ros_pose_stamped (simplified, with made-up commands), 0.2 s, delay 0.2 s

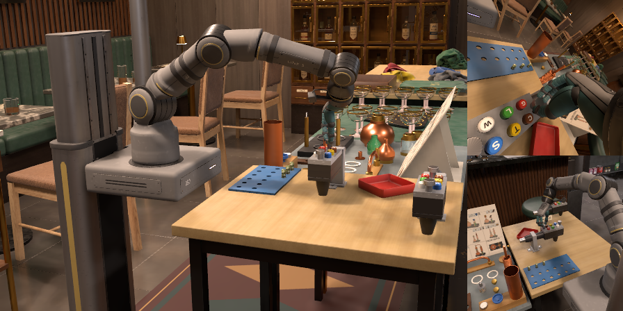R 517 117 144, 0 1 -100, -41 91 0, 16, tips 13 23 105, 21 51 106, 5 52 105. Base. Camera 857 -1341 488, -38 89 -25, 92 38 -3
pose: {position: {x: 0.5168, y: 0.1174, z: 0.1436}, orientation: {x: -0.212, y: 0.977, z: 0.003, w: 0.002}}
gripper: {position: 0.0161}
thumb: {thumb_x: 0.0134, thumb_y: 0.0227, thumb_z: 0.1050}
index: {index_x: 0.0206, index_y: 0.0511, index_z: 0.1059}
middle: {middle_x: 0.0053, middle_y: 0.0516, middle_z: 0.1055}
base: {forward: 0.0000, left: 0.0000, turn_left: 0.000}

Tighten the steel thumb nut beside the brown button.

pose: {position: {x: 0.5168, y: 0.1158, z: 0.1404}, orientation: {x: 0.247, y: 0.969, z: 0.000, w: 0.000}}
gripper: {position: 0.0003}
thumb: {thumb_x: 0.0134, thumb_y: 0.0357, thumb_z: 0.1020}
index: {index_x: 0.0193, index_y: 0.0471, index_z: 0.1036}
middle: {middle_x: 0.0053, middle_y: 0.0476, middle_z: 0.1032}
base: {forward: 0.0001, left: 0.0000, turn_left: 0.000}
